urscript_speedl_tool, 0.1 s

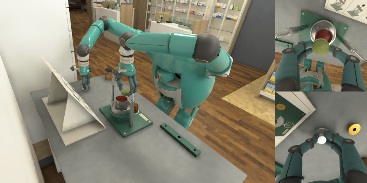R -293 560 950, 0 100 -1, -6 1 100, 17, tips 0 -17 146, 12 18 147, -12 17 147. L -25 416 693, 1 100 1, -78 0 63, 43, tips 0 30 145, 12 -29 147, -12 -30 147. Base. Camera 590, 4 52 85, 100 -8 0

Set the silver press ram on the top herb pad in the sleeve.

speedl(in_tool([0.000, 0.000, 0.000, 0.00, 0.00, 0.00]), a=5) # right
rq_move(253) # right
set_thumb([0.000, -0.011, 0.005]) # right
set_index([0.000, 0.024, 0.007]) # right
set_middle([0.000, 0.013, 0.004]) # right
speedl(in_tool([0.024, 0.009, 0.000, 0.00, 0.00, 0.00]), a=5) # left
rq_move(198) # left
set_thumb([0.000, 0.000, 0.000]) # left
set_index([0.000, 0.000, 0.000]) # left
set_middle([0.000, 0.000, 0.000]) # left
set_base([0.000, 0.000, 0.00])
